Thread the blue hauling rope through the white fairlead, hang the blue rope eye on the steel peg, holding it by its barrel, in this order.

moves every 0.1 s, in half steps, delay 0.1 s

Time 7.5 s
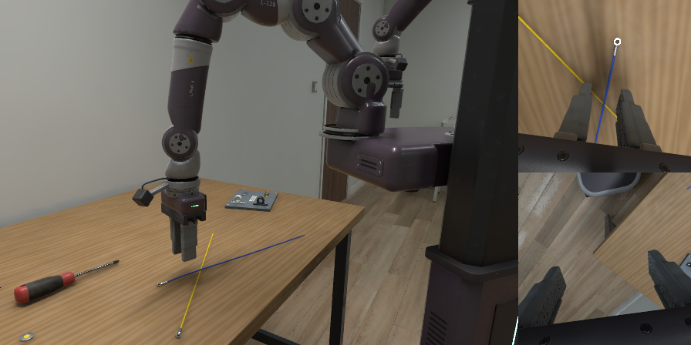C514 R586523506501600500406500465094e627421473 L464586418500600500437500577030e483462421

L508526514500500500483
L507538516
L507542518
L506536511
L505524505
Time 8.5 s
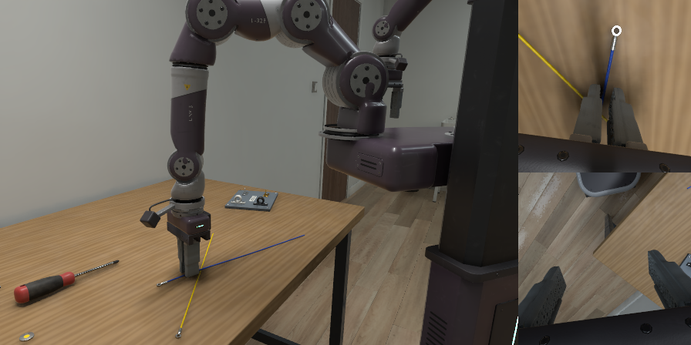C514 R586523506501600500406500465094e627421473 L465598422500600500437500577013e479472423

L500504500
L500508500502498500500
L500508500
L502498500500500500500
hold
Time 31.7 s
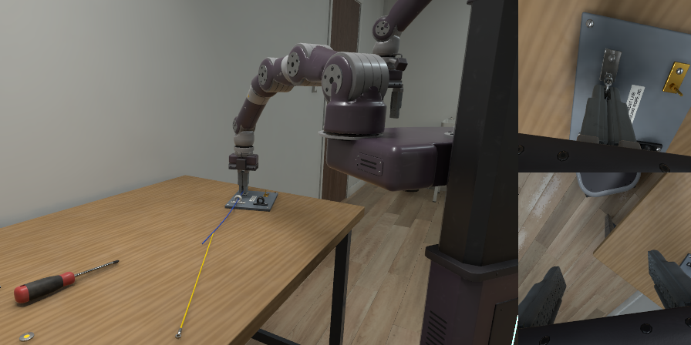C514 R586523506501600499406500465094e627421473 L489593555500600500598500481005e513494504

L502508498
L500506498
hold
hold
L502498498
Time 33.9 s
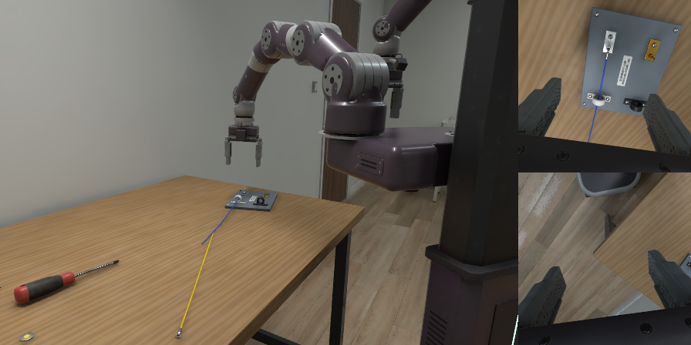C514 R586523506501600499406500465094e627421473 L489568552499600500598501480094e514472500

hold
hold
hold
hold
hold
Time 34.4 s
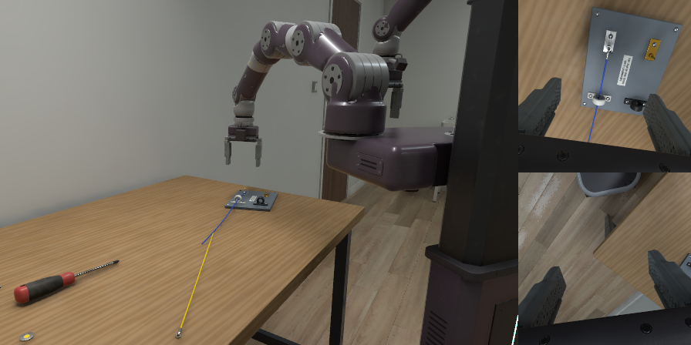C514 R586523506501600499406500465094e627421473 L488568552500600500598500480094e514472500

hold
hold
hold
hold
hold
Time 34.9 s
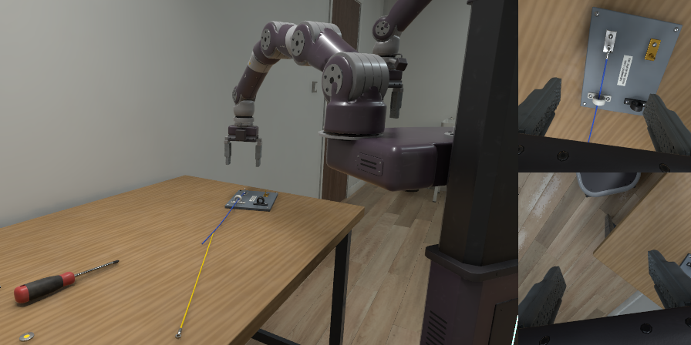C514 R586523506501600499406500465094e627421473 L488568552500600500598500480094e514472500

done
